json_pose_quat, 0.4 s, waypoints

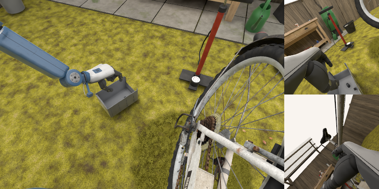R 473 -110 777, 25 93 28, 90 -33 28, 136, tips 21 -16 175, 30 149 177, 6 149 178, -18 150 173, -40 147 146. L 608 660 214, 34 7 -94, -87 -36 -34, 37, tips 21 -26 177, 21 -107 178, 9 -62 106, -14 -57 94, -30 -55 84. Camera 544 34 976, 20 54 -82, 93 -37 -2
{"right": {"position": [0.473, -0.110, 0.777], "rotation": [0.387, -0.415, -0.431, -0.702], "gripper": 0.136, "thumb": [0.021, -0.016, 0.175], "index": [0.030, 0.149, 0.177], "middle": [0.006, 0.149, 0.178], "ring": [-0.018, 0.150, 0.173], "little": [-0.040, 0.147, 0.146]}, "left": {"position": [0.608, 0.660, 0.214], "rotation": [0.125, -0.815, 0.553, -0.122], "gripper": 0.037, "thumb": [0.021, -0.026, 0.177], "index": [0.021, -0.107, 0.178], "middle": [0.009, -0.062, 0.106], "ring": [-0.014, -0.057, 0.094], "little": [-0.030, -0.055, 0.084]}}

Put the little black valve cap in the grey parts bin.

{"right": {"thumb": [0.021, -0.015, 0.175], "index": [0.030, 0.148, 0.177]}, "left": {"position": [0.583, 0.685, 0.240], "rotation": [0.128, -0.811, 0.554, -0.134], "index": [0.021, -0.106, 0.178], "middle": [0.009, -0.061, 0.106]}}
